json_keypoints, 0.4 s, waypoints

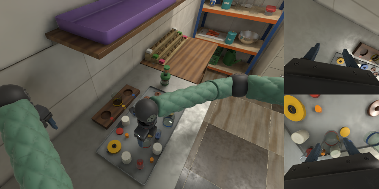R 769 -56 76, -1 0 -100, 0 -100 0, 74. L 1060 199 205, 1 0 -100, 18 -98 0, 75. Base. Camera 599 232 725, 37 -57 -73, -84 -54 -1
{"right": {"points": [769.7, -56.2, 195.8, 769.0, -9.2, 75.9, 768.8, -102.8, 75.7]}, "left": {"points": [1059.0, 199.0, 324.5, 1068.4, 152.2, 204.6, 1051.3, 245.5, 204.4]}, "base": [0.0, 0.0, 0.000]}

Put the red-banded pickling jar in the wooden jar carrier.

{"right": {"points": [770.9, -56.6, 201.3, 770.1, -20.5, 81.4, 770.0, -92.3, 81.3]}, "left": {"points": [1059.3, 198.7, 324.6, 1068.6, 152.0, 204.7, 1051.5, 245.2, 204.5]}}
